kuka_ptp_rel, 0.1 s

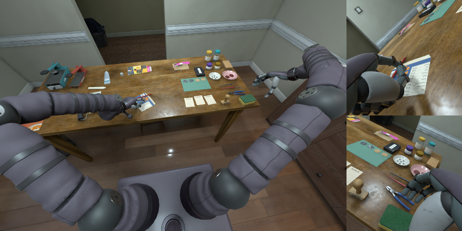R joints 53 35 16 52 17 71 -53, 527 -633 910, -4 31 -95, 99 15 0, 89, tips 15 -10 139, 21 94 141, 4 93 141, -13 95 136, -27 97 121. L joints 31 34 36 120 9 -12 -58, 610 143 771, 26 -16 -95, -81 51 -30, 0, tips 34 -88 106, 29 -117 140, 5 -31 68, -8 -30 61, -21 -30 57. Torso joints 417. Camera 44 -13 1451, 57 -9 -82, -16 -99 0

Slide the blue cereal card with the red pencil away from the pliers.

R: GRIP(89.2)
L: PTP_REL {A1 0.10, A2 0.51, A3 -0.02, A4 0.00, A5 -0.25, A6 -0.39, A7 -0.11}
